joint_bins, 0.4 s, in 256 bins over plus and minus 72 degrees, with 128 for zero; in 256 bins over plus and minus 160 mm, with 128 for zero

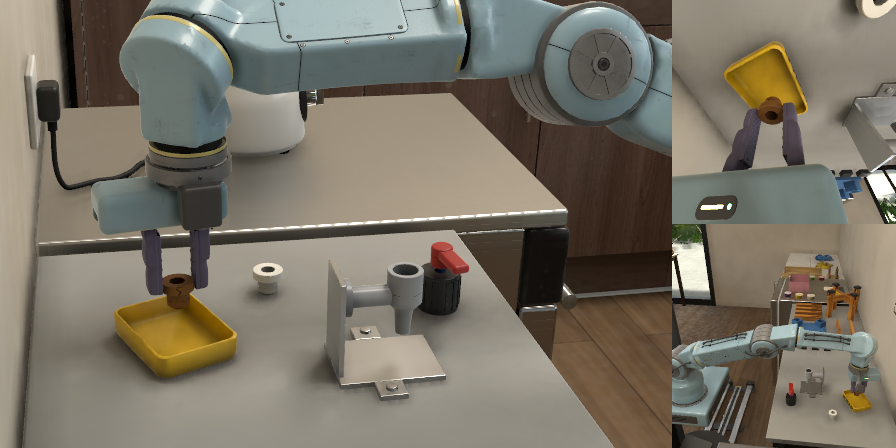R joints 11 61 19 33 -50 105 -133, 755 -69 66, 0 1 -100, -99 -16 0, 27. Torso joints 416. Camera 820 789 495, -20 -89 -41, -98 20 3

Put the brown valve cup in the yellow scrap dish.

128 129 128 128 129 126 129 81 128
